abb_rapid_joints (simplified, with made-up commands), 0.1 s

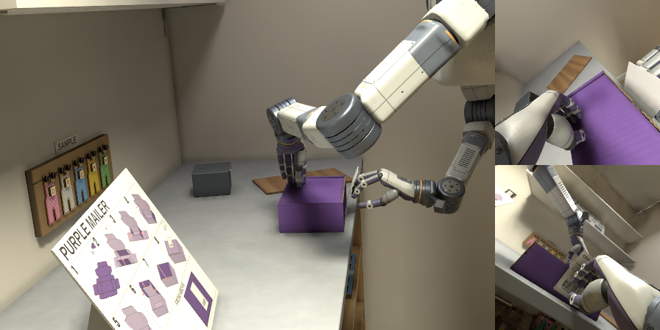R joints -20 17 -57 88 58 69 -57, 311 -43 841, 88 2 -47, 47 1 88, 16, tips 15 31 124, 21 62 125, 4 62 125, -12 63 121, -28 65 109. L joints 48 22 -73 90 70 -55 -30, 461 -49 889, -2 -1 -100, -6 100 -1, 19, tips 15 -30 124, 21 -63 125, 4 -64 125, -12 -64 121, -27 -66 109. Torso joints 816. Base. Camera 248 1558 1335, 21 -95 -23, -98 -19 -8
T_ROB_R: MoveAbsJ [-20.4,17.0,-56.9,87.7,58.3,69.4,-56.6], v10, fine, tool0;
T_ROB_R: g_MoveTo 15.7;
T_ROB_R: Set_thumb [15.0,31.4,124.0];
T_ROB_R: Set_index [21.0,62.2,125.2];
T_ROB_R: Set_middle [3.8,62.0,125.2];
T_ROB_R: Set_ring [-12.2,62.7,121.4];
T_ROB_R: Set_little [-27.5,64.6,109.1];
T_ROB_L: MoveAbsJ [47.5,21.9,-72.9,90.0,69.6,-55.4,-29.7], v10, fine, tool0;
T_ROB_L: g_MoveTo 18.5;
T_ROB_L: Set_thumb [14.8,-30.1,124.0];
T_ROB_L: Set_index [20.9,-63.1,124.9];
T_ROB_L: Set_middle [4.3,-64.1,125.1];
T_ROB_L: Set_ring [-12.2,-63.7,121.4];
T_ROB_L: Set_little [-27.3,-66.1,109.3];
Set_torso [816.2];
Set_base [0.0,0.0,0.0];

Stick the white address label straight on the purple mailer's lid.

T_ROB_R: MoveAbsJ [-20.4,16.9,-56.8,87.9,58.6,69.1,-56.9], v10, fine, tool0;
T_ROB_R: g_MoveTo 14.4;
T_ROB_R: Set_thumb [15.0,30.4,124.0];
T_ROB_R: Set_index [21.0,63.2,125.2];
T_ROB_R: Set_middle [4.8,62.0,125.2];
T_ROB_R: Set_ring [-12.9,62.3,121.5];
T_ROB_R: Set_little [-27.9,64.2,109.1];
T_ROB_L: MoveAbsJ [47.3,22.0,-73.1,89.5,69.7,-55.5,-30.1], v40, fine, tool0;
T_ROB_L: g_MoveTo 11.1;
T_ROB_L: Set_thumb [15.8,-37.1,122.0];
T_ROB_L: Set_index [20.9,-60.1,123.9];
T_ROB_L: Set_middle [4.3,-62.1,124.1];
T_ROB_L: Set_little [-27.3,-66.6,109.3];
